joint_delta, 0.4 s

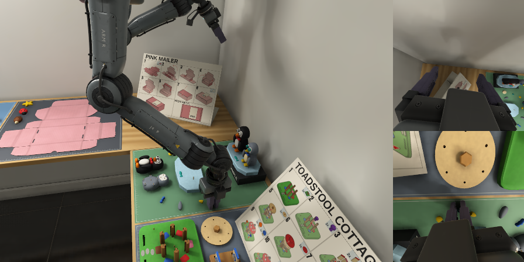R joints -14 6 17 75 -21 -62 80, 280 -375 793, 0 0 -100, -97 -23 0, 11. L joints -17 0 0 139 4 -87 -4, 410 252 1180, 56 0 -83, 0 -100 0, 94. Torso joints 682. Base. Camera 107 -920 1514, 15 79 -59, 99 -15 5

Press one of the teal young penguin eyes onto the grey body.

R447458540638457421511489 L500499501500500500499500
